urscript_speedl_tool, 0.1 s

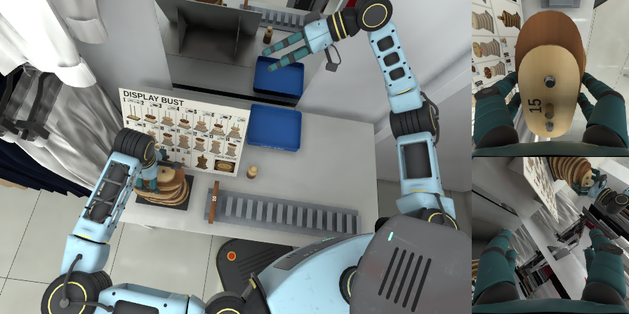R 155 531 467, -77 64 -4, -42 -56 -71, 112, tips 19 -66 131, 19 66 131, -19 66 131, -19 -66 131. L -171 780 220, 0 100 0, -14 0 -99, 87, tips 18 51 131, 19 -52 131, -19 -52 132, -19 51 132. Base. Camera 1006, 9 94 34, 100 -9 0

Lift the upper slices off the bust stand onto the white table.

speedl(in_tool([0.000, 0.000, 0.000, 0.00, 0.00, 0.00]), a=5) # right
rq_move(0) # right
set_thumb([0.000, 0.000, 0.000]) # right
set_index([0.000, 0.000, 0.000]) # right
set_middle([0.000, 0.000, 0.000]) # right
set_ring([0.000, 0.000, 0.000]) # right
speedl(in_tool([0.000, -0.004, -0.113, 0.00, 0.00, 0.00]), a=5) # left
rq_move(91) # left
set_thumb([0.000, 0.000, 0.000]) # left
set_index([0.000, 0.000, 0.000]) # left
set_middle([0.000, 0.000, 0.000]) # left
set_ring([0.000, 0.000, 0.000]) # left
set_base([0.000, 0.000, 0.00])
